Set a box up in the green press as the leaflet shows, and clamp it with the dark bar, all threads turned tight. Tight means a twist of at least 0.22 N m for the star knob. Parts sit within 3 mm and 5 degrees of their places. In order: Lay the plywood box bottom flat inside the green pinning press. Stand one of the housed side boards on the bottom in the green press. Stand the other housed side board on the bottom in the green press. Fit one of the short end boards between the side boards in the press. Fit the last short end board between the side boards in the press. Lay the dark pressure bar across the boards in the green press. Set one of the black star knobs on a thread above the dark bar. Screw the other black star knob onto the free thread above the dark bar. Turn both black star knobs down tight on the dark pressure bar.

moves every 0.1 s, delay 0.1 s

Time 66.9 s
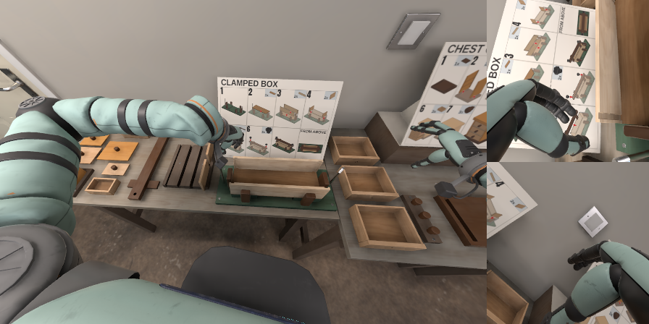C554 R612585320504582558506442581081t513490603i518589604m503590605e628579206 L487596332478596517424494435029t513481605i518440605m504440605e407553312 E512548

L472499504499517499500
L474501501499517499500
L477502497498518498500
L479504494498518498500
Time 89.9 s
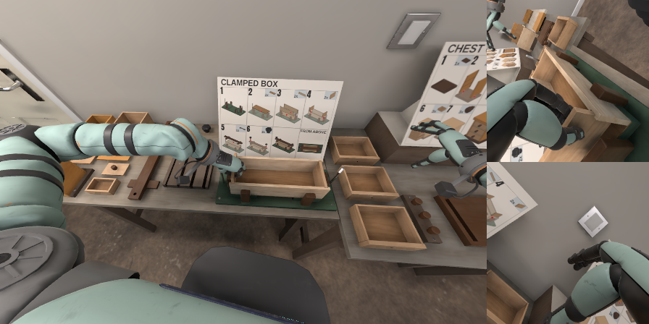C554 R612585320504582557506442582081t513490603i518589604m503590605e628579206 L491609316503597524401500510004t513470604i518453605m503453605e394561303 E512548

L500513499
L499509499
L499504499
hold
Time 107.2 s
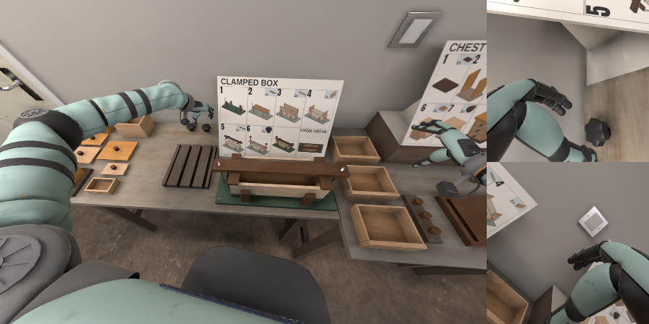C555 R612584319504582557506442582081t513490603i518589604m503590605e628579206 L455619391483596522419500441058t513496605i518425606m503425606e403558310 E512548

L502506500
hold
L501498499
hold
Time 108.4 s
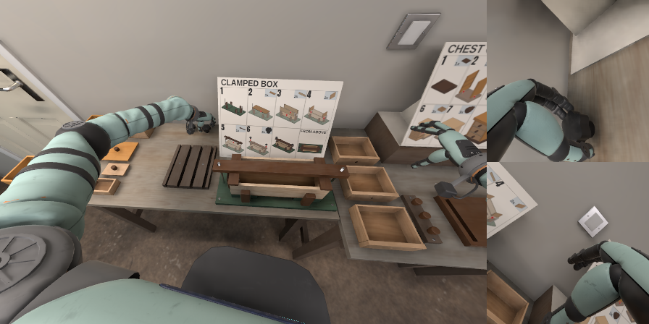C554 R612585320504582557506442582081t513490603i518589604m503590605e628579206 L455633395484596522419500441043t513490605i518433606m503435606e410567312 E512548

Lt499496500i500505500m500506500
Lt500496500i500506500m500506500
Lt500500499i500506500m500502500
Li500506500m500501499
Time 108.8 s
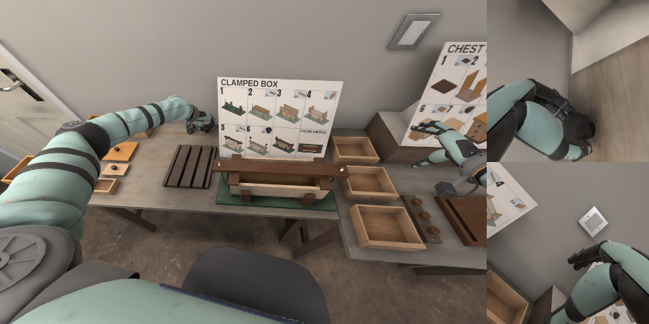C554 R612585320504582557506442582081t513490603i518589604m503590605e628579206 L455633395484596523419500441034t513487605i517439606m503441606e410567312 E512548

Lt500499500i500502500m500503499
Lt500491500i500504499m500504499
Lt501484498i500507498m500506498
Lt501480496i500510497m500507498
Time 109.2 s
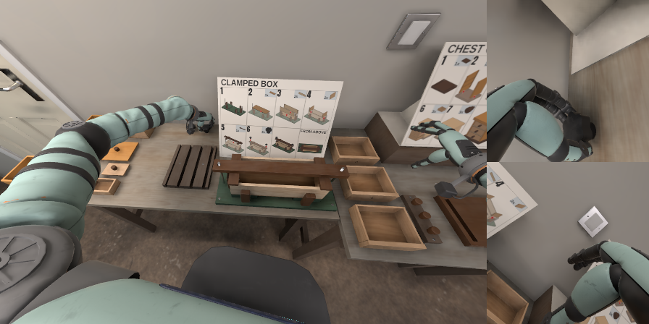C554 R612585320504582557506442581081t513490603i518589604m503590605e628579206 L455633395484596523419500441033t513487605i518442606m503442606e410567312 E512548

L500499499
L500493499t501481496i500511497m501508498
L499484499
L499471498i499511497
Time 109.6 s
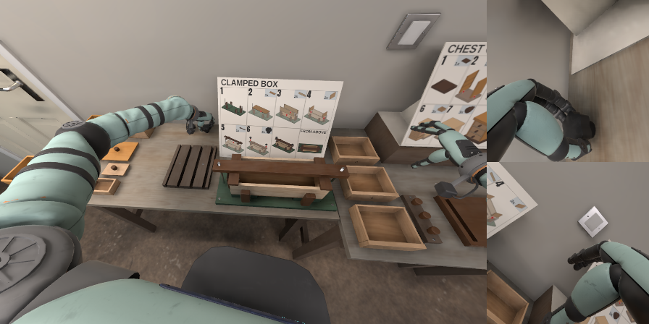C554 R612585320504582557506442582081t513490603i518589604m503590605e628579206 L455631395484596522419500441031t513486604i518442605m504442606e409565312 E512548

L500458496
L499453488499501500500
L498455476
L498461465
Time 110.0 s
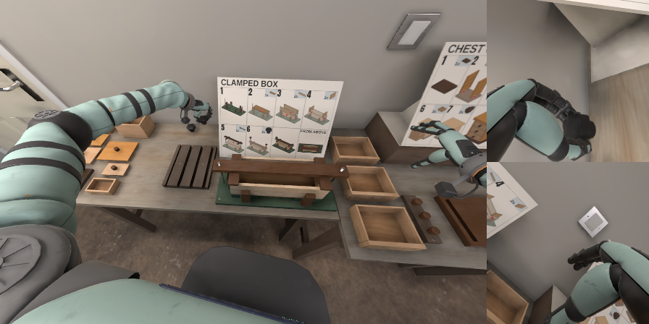C554 R612585320504582558506442581081t513490603i518589604m503590605e628579206 L454616393484596522419500441031t513486605i517442605m504442606e404558310 E512548

L497467458
L501472455
L509475454
L520478457499500500500
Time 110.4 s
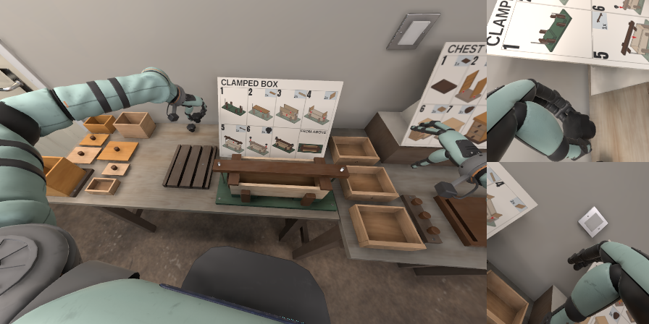C554 R612585320504582558506442581081t513490603i518589604m503590605e629579206 L454602377484596523419500442031t513486605i517442605m504442606e392547302 E512548

L531483463e502488501
L541488470
L547493477
L550495482
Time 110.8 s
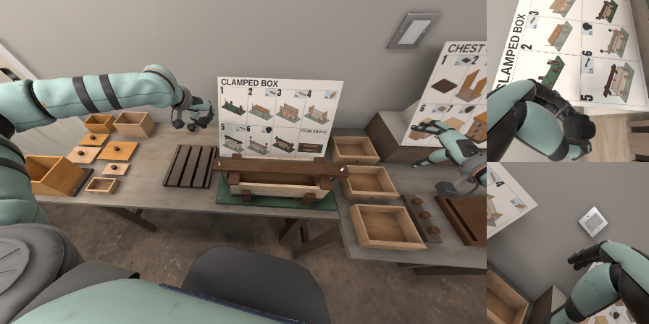C554 R612585320504582557506442581081t513490603i518589604m503590605e629579206 L469594359484596523419500441031t513486605i517442605m504442606e394542304 E512548

L551497484
L551498485
L550499486
L550498487
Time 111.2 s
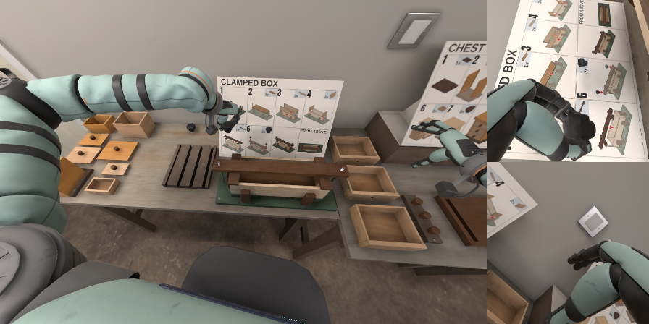C554 R612585320504582557506442582081t513490603i518589604m503590605e629579206 L492593353483596522419499441031t513486605i517442605m504442606e410544314 E512548

L551498487
L550499486
L550499486m500509496
L550498486e549498508
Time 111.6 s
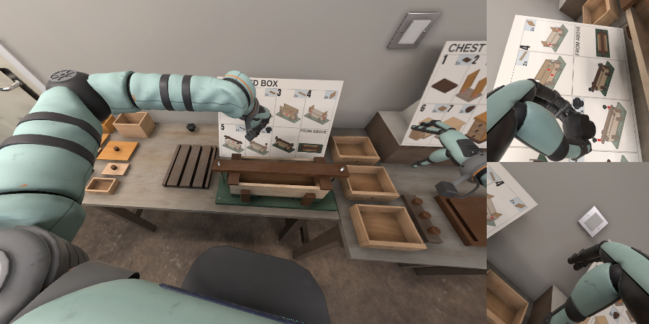C554 R612585319504582557506442582081t513490603i518589604m503590605e628579206 L514594347483596522419499441031t513486605i517442605m504442606e431545321 E512548

L549497486
L548497484
L548497482
L547496479
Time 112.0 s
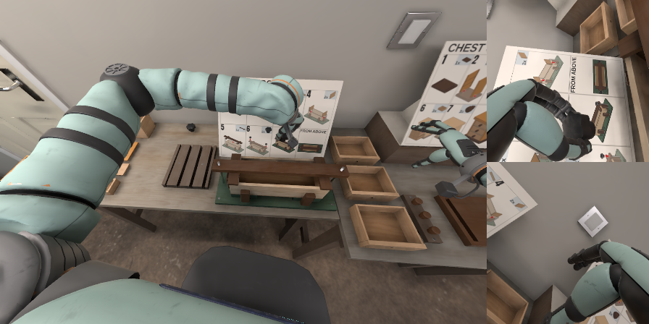C554 R612585319504582557506442582081t513490603i518589604m503590605e628579206 L534593342483596522419499441031t513486605i517442605m504443605e448544322 E512548

L545495476
L543494472
L540493469
L537493467
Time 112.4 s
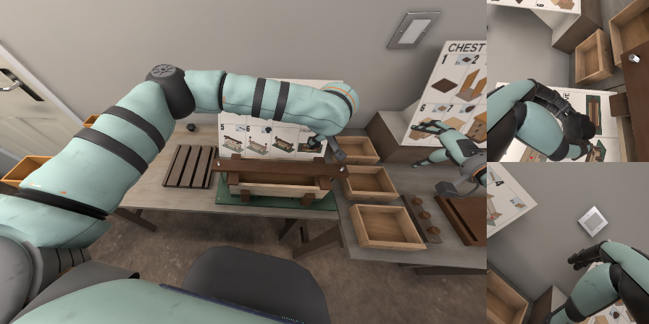C554 R612585319504582557506442582081t513490603i518589604m503590605e628579206 L557592330483596522419499441031t513486605i517442605m504443605e473542316 E512548

L534494466
L527498472
L516505482
L506507491
